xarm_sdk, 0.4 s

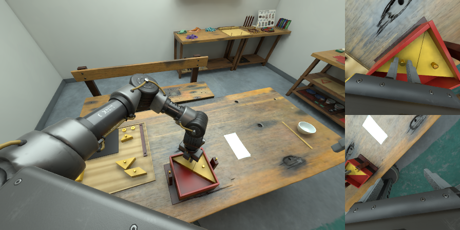R 433 -461 1209, 0 0 -100, 0 -100 0, 110. L 422 15 889, 0 0 -100, -36 -93 0, 23. Base. Head 16 48. Camera 126 21 1553, 64 18 -74, 27 -96 0
right.set_servo_cartesian([433.0, -461.4, 1209.1, -180.0, 0.0, 0.0])
right.set_gripper_position(850)
left.set_servo_cartesian([422.2, 14.6, 888.7, 180.0, 0.0, -21.4])
left.set_gripper_position(175)
base.move(0.0, 0.0, 0.0)
head.move(15.9, 47.9)

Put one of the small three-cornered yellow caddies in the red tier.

right.set_servo_cartesian([432.9, -461.4, 1209.1, -180.0, 0.0, 0.0])
left.set_servo_cartesian([422.1, 14.3, 896.6, 180.0, 0.0, -21.4])
left.set_gripper_position(215)
base.move(0.2, 0.1, 0.0)
